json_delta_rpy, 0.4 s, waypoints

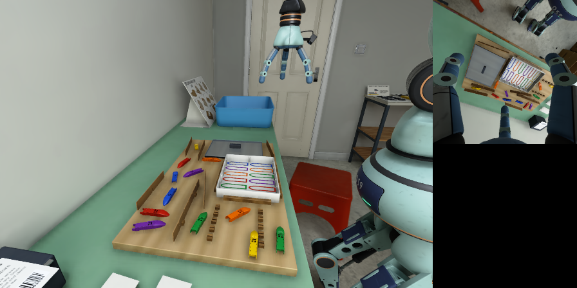R 318 -135 1119, 0 0 -100, 0 100 0, 142, tips 0 -82 147, 71 41 147, -71 41 147. Base. Camera 377 604 1181, 21 -90 -39, -97 -22 -2

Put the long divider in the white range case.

{"arm": {"position": {"x": -0.4, "y": -1.3, "z": -0.1}, "rotation": {"roll": 0.1, "pitch": 0.0, "yaw": 0.0}}, "base": {"forward": -0.3, "left": 12.5, "turn_left": 0.0}}
